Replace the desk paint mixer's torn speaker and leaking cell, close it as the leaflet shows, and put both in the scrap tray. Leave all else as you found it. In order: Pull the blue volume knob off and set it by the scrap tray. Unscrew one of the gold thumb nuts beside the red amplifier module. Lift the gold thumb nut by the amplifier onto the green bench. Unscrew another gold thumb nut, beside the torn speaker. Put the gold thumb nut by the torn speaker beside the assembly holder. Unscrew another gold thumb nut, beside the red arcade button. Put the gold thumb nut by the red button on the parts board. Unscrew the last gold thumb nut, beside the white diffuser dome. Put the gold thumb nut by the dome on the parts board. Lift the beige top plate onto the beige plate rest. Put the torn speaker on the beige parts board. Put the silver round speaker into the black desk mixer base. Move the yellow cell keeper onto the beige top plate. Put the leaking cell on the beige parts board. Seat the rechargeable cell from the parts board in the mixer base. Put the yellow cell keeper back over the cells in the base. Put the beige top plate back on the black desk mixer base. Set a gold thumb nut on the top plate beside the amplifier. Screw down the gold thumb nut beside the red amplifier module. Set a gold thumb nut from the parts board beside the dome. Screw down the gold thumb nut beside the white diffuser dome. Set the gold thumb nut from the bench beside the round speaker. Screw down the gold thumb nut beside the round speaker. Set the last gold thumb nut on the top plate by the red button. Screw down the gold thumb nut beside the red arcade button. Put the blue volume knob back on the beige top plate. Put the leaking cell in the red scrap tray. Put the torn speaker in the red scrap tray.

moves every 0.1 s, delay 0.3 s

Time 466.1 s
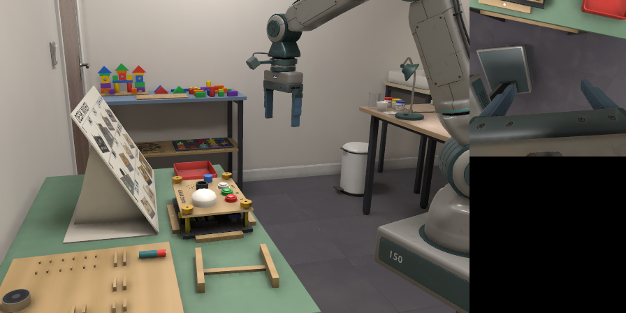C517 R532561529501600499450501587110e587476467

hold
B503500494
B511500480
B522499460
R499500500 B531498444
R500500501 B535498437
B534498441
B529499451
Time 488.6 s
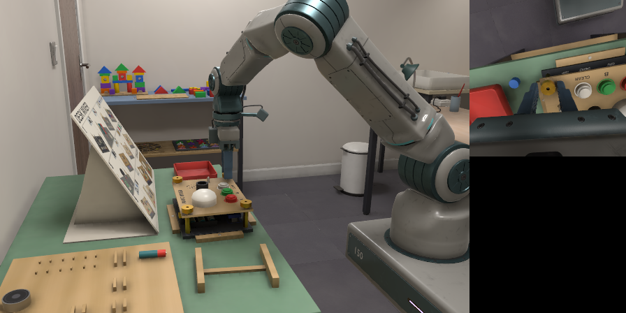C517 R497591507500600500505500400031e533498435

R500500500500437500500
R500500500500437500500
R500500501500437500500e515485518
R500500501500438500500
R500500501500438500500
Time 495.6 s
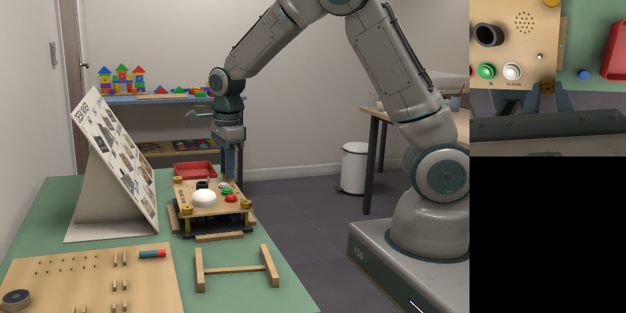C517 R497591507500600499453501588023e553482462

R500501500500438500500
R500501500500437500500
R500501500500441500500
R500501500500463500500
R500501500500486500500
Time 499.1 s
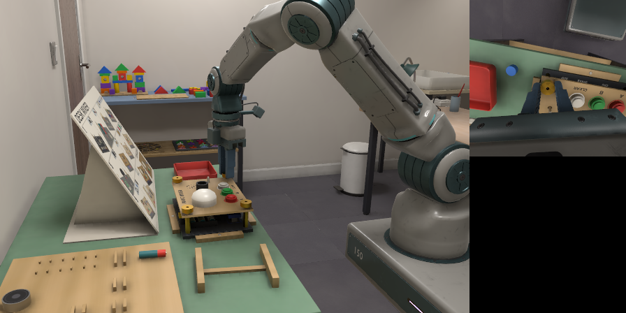C517 R497591507501600500557499418023e536494438

R500500501500438500500
R500500501500439500500
R500500501500439500500
R500500501500439500500
R500500501501439500500
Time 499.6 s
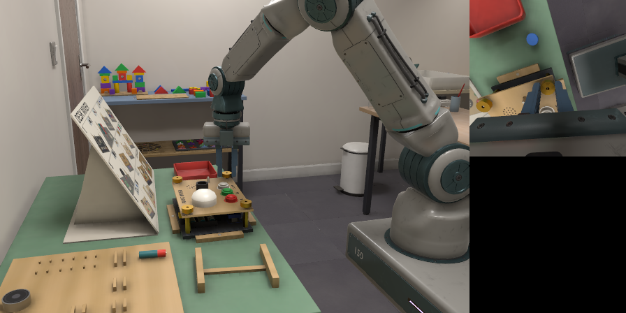C517 R497591507500600500599500512023e544488448

R499500501501439500500
R499500501500439500500
R499500501500439500500
R499500501500438500500e507497511
R499501501500438500500
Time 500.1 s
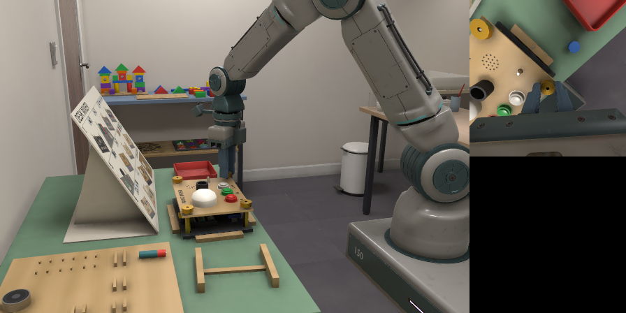C517 R497591507500600500535500594023e550483456

R499501500500439500500
R499501500500439500500
R500500500500439500500
R500500500500439500500
R500500500500439500500
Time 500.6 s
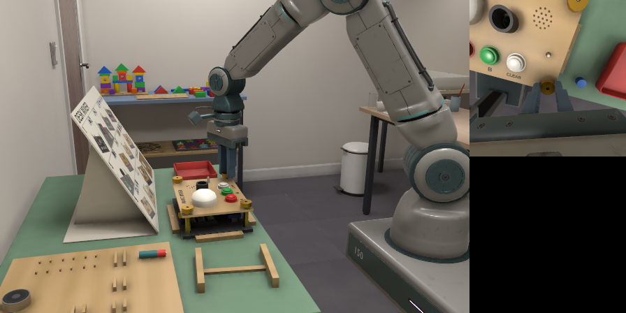C517 R497591507501600499432501574023e554482463

R500498500500439500500
R500497500500443500500
R500498500500463501500
hold
R500500500500498500500
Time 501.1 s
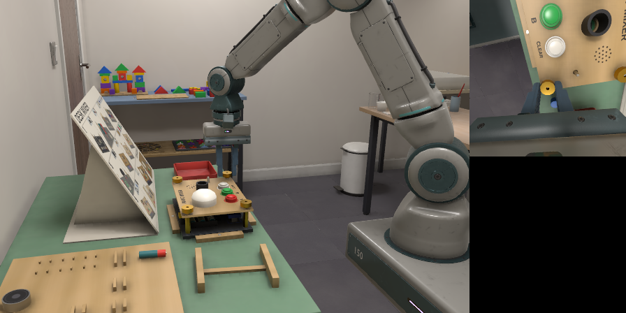C517 R497590507501600499404501473023e558481469

hold
R500499500500504500500
R500495500500521500500
R499491500500540500500
R495489502500548500500e495500488
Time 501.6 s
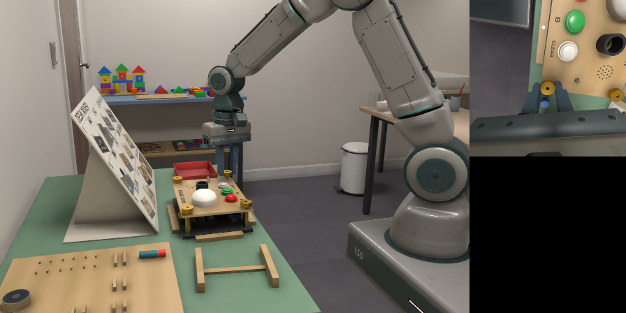C517 R497590507500600500412500453023e559481471

R490490506500547500500
R483496511500548500500
R478503516500551500500
R475509517500553500500
R474512517500554500500
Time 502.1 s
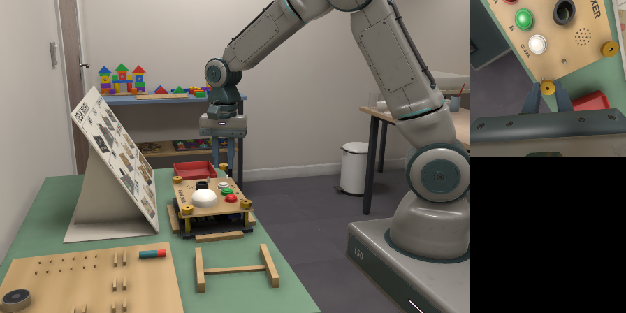C517 R494585509500600500402500522023e558481467

R476514516500554500500
R478517515500553501500
R481521513500553501500e470524496
R484523510500553501500e472524494
R490522505500550500500
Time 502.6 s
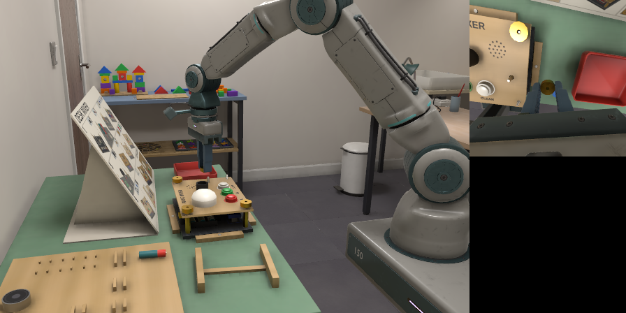C517 R481591517501600499462501593023e543490468

R496518503500547500500
R499514501501542500500
R500513500500535500500
R500511500500521500500
R500507500500508501500
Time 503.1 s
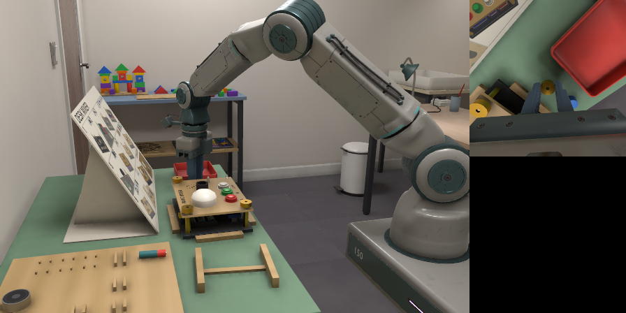C517 R476602521500600499549500587023e530501465

R500504500
R501501500500500500514
hold
hold
hold
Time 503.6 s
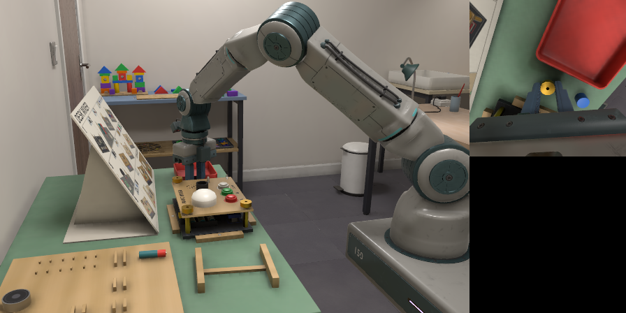C517 R476605521499600500570501572023e527504464

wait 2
R500491500500502500500
R500481499500507500500
R499476497500525500500
R498476495500544500500
R496478492500555500500
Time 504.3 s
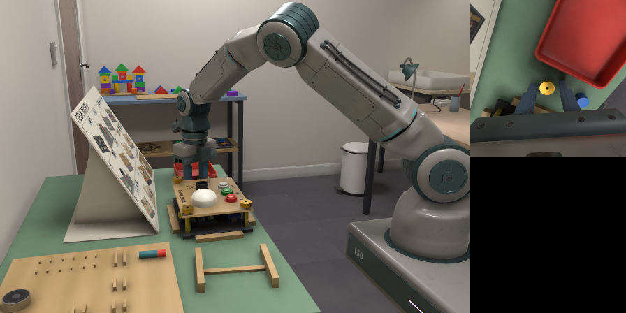C517 R476605521500600500570500571037e527504463

R495479489500557500500e495503476
R494481486500557500500e494505475
R492483483500556500500e494506475
R492485482500556500500e495506476
R491487481500557501500e495507476
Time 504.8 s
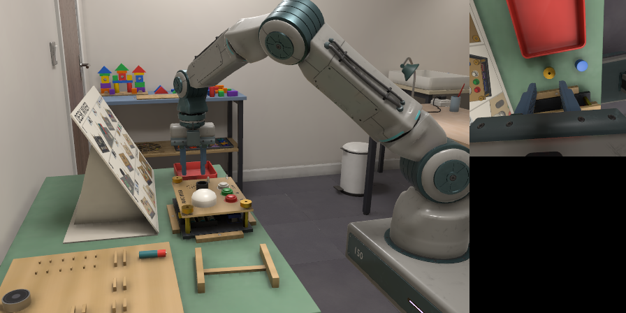C517 R474593518500600500600500505037e527503455

R491491479500557501500e494509476
R491494478500557500500e493512476
R491499478499556500500e492515477
R492505480499556500500
R494511486500555500500
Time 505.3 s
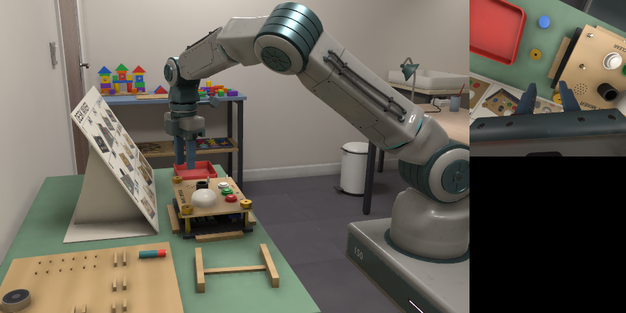C517 R470585508500600500557500418037e525506442

R497513493500552500500
R499514498500546500500
R500512500500538500500
R500508500500523500500
hold
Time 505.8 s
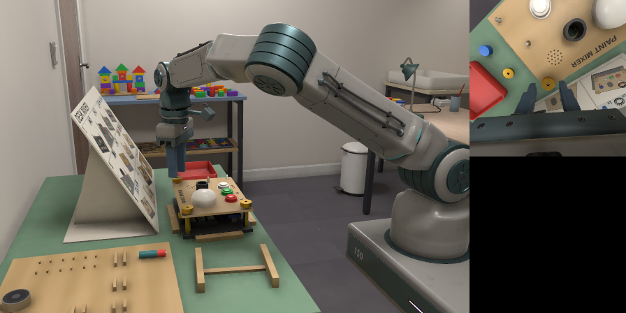C517 R467588500501600500463500407037e521515432

hold
hold
R500500500500500500494
hold
R501500500500500500469
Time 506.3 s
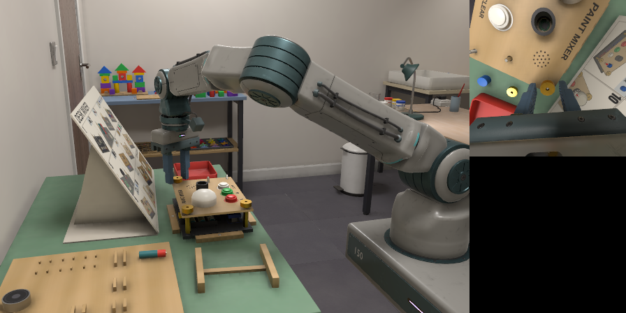C517 R467592500501600500432500426037e519518431

hold
hold
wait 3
R501500500500475500500e501496502
R501500500500450500500
R501500500500439500500
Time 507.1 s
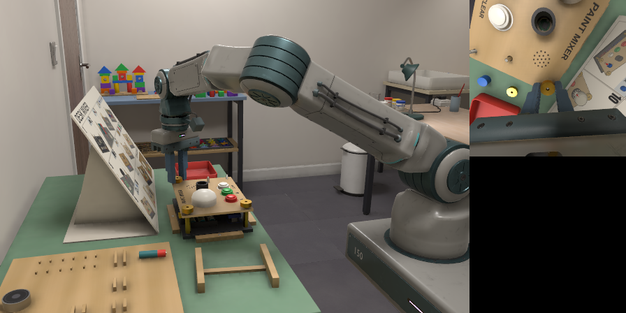C517 R467592500500600500432500427024e519518431

R501500500500438500500
R501500500500437499500e508486511
R501500500500437499500
R501500500500437500500
R501500500500438500500
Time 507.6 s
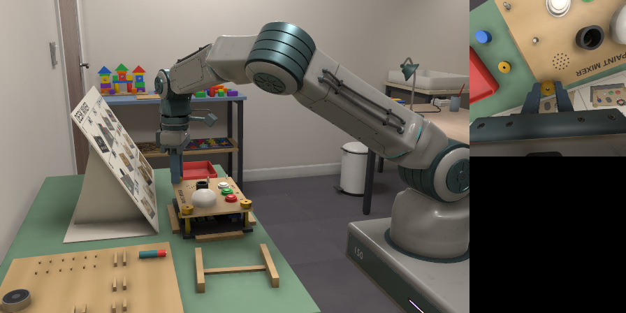C517 R467592500500600500503500400024e521512434

R501500501500438500500e509487513
R501500501500438500500
R500500501500438500500
R500500501500438500500
R500500501501438500500
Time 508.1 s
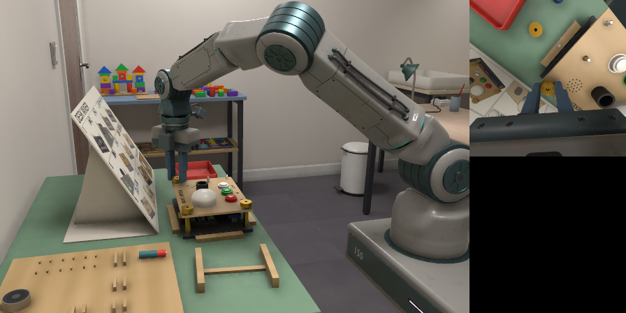C517 R467592500500600500591500459024e526505441

R500500501501438500500
R500500501500438500500e508492514
R500500501500438499500
R500500501500437500500
R500500501500437500500
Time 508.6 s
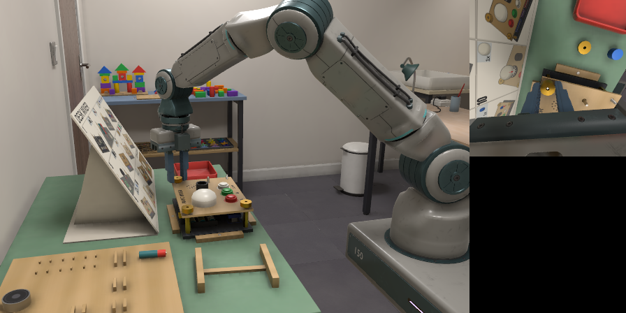C517 R467592500500600500577500564024e531499449

R500500501501438500500
R500500501501438500500
R500500501501438500500
R500500501500438500500
R500500501500438500500e506497513
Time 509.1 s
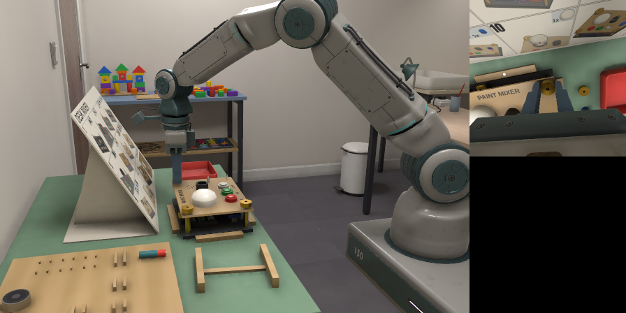C517 R467591500500600499476501597024e535495458

R500500501500438500500
R500500501501438500500
R500500501501438500500
R501500501500438500500
R501500501500442500500
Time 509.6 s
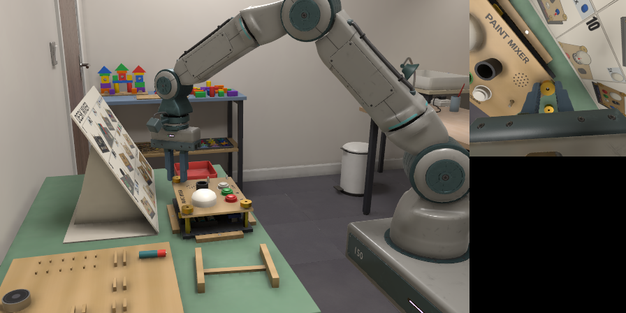C517 R467591500500600499402501521024e538494466

R501500501500463500500
R501500501500485500500
hold
hold
R500500500500526500510
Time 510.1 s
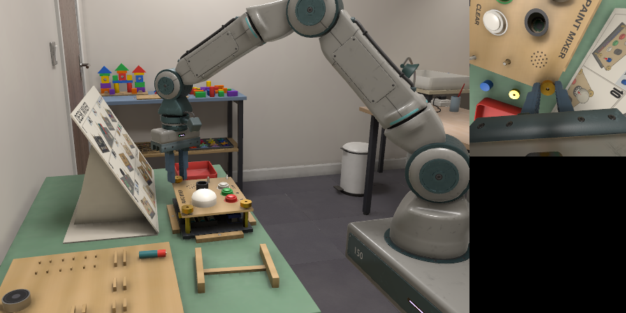C517 R467591500500600499428500430024e541493473

R500500500500551500507e494501484
R500500499500563500500
R500500499500563500500
R500500500500562500500
R500500499500562500500
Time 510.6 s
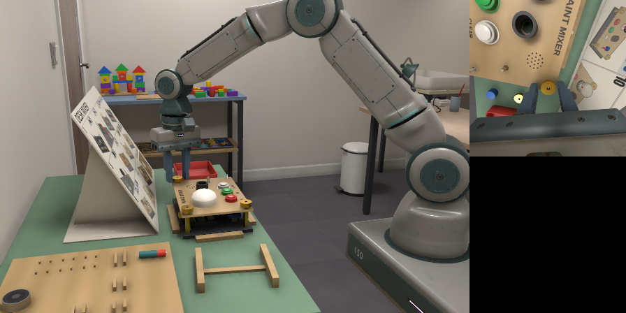C517 R467591500500600499410500456031e540493471

R500500499500562500500
R500500500500562500500
R500500500500563500500e491504482
R500500500500563500500
R500500500500562500500
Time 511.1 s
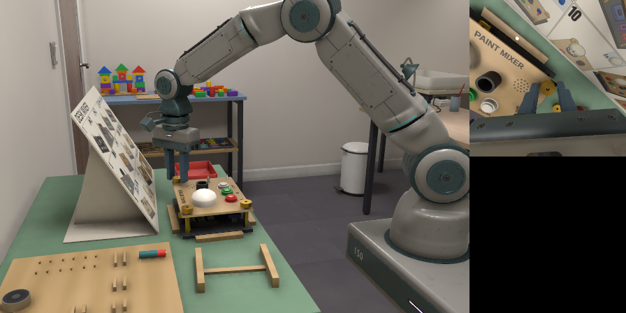C517 R467591500500600500421501562031e537494463

R500500501500562500500
R500500500500563500500
R500500499500563501500e491508482
R500500500500562501500
R500500500500562500500
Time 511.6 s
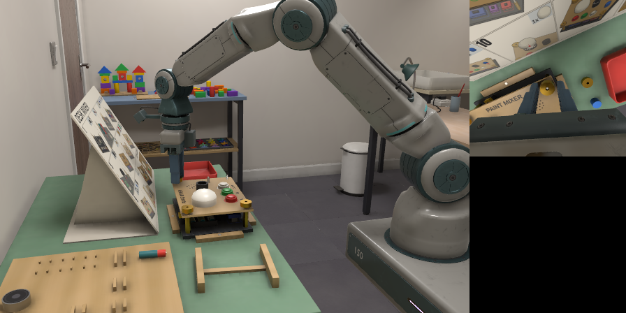C517 R467591500501600500510500599031e533497454

R500500500499562500500
R500500500500563500500e490512483
R500500500500563500500
R500500499500562500500
R501500500500562501500e491515484
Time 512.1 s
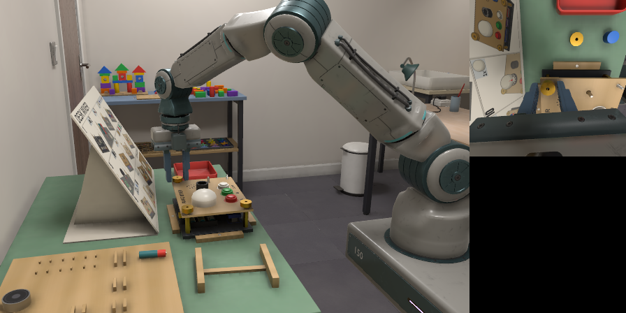C517 R467591500501600500594500533031e529501446

R500500500500562500500
R500500499500562500500
R500500500500554500469
R500500500500513500500
R500500500500467500500
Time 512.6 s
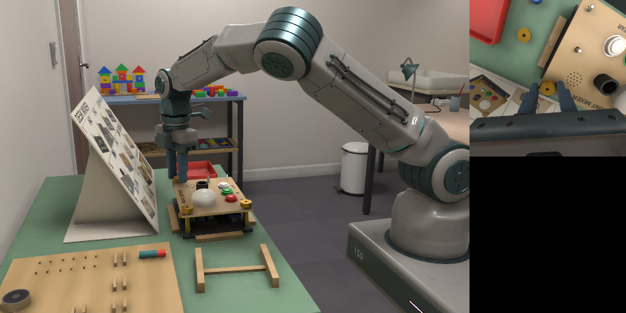C517 R467591500501600500563500422031e524509437

R500500500500442500500e508486511
R500501500500437500500
R500501500500437500500
R500501500500437500500
R500501500500437500500e508488515
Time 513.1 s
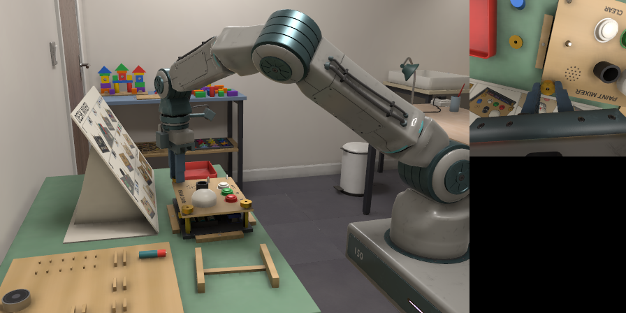C517 R467591500501600500562500422023e524508437

R500501500500437500500
R500501500500438499500
R500501500500438499500
R500501500500437499500
R500501500500437499500e507493515
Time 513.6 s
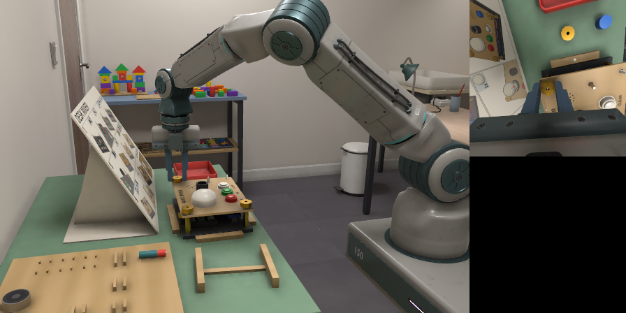C517 R467591500500600500599500512023e529501445

R500501500500438500500
R500501500500438500500
R500501500500437500500
R500501500500437499500
R500501500500438499500
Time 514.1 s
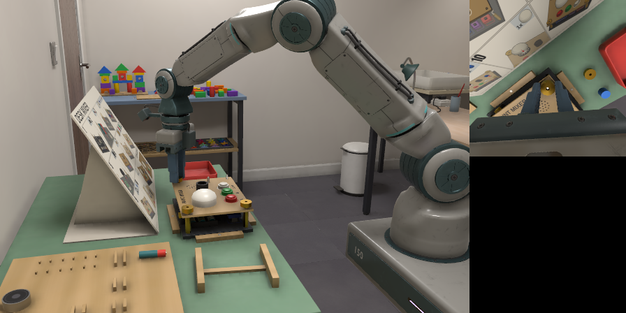C517 R467591500500600500522500598023e533496454

R500501500500438500500e506498513
R500501500500438500500
R500501500500437500500
R500501500500437500500
R500501500500438500500
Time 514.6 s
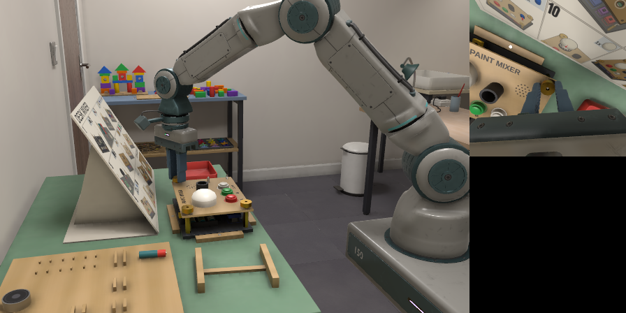C517 R467591500501600499421501562023e537494462

R500501500500438500500
R500501501500441500500
R500501501500462500500
hold
R500501500500498500500
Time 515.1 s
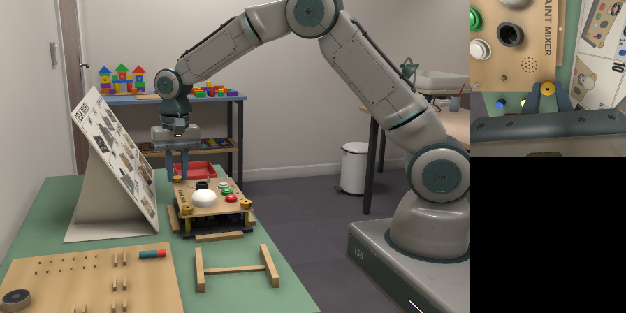C517 R467591499500600500410500456023e540493470

hold
R500501500500504500510
R500501500500525500507
R500501500500548500500e493501485
R500500500500560500500
